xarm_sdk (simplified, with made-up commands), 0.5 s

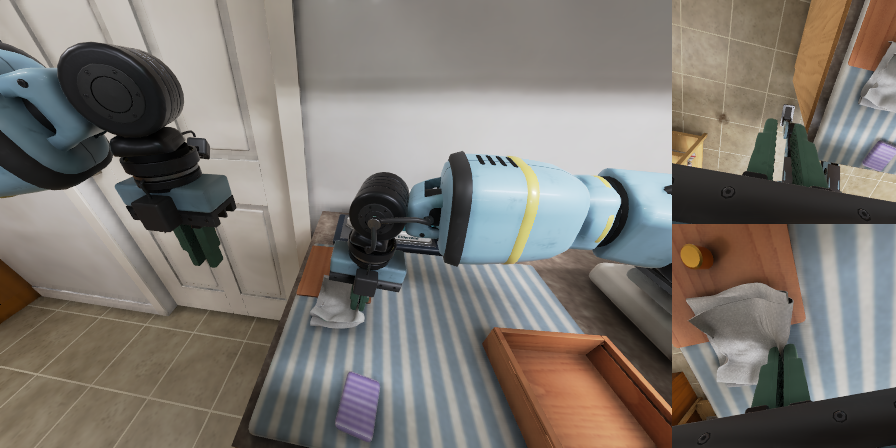R 478 10 915, 0 8 -100, -1 -100 -8, 3. L 431 236 1043, -1 0 -100, -1 -100 0, 15. Base. Head 8 35. Camera 220 13 1271, 81 12 -58, 15 -99 0
right.set_servo_cartesian([477.6, 9.9, 915.4, -175.2, -0.1, -0.5])
right.set_gripper_position(21)
left.set_servo_cartesian([430.7, 235.7, 1043.0, 179.7, 0.4, -0.5])
left.set_gripper_position(118)
base.move(0.0, 0.0, 0.0)
head.move(8.4, 35.1)

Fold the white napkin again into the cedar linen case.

right.set_servo_cartesian([438.8, -42.1, 953.6, -174.1, -0.1, 1.5])
right.set_gripper_position(0)
left.set_servo_cartesian([430.4, 235.5, 1043.2, 179.8, 0.4, -0.5])
base.move(-0.1, -0.1, 0.0)
head.move(8.5, 35.0)
